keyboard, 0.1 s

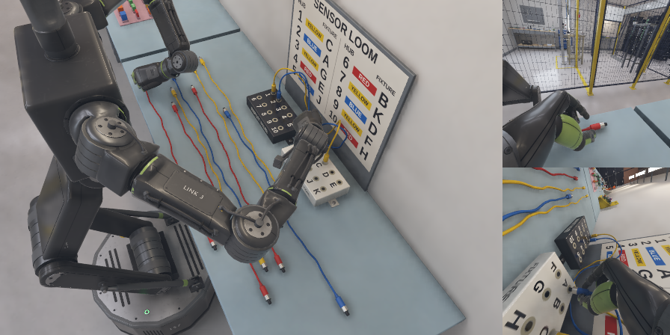R 185 824 745, 51 80 32, -42 -10 90, 2, tips 15 35 124, 16 58 125, 6 45 63, -10 43 56, -22 41 51. L -367 855 1042, -35 74 58, 90 9 43, 12, tips 15 -28 124, 15 -66 125, 6 -44 74, -10 -40 66, -22 -40 59. Base. Camera 896, 0 79 61, 100 0 0

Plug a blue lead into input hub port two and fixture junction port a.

R> d1 x2
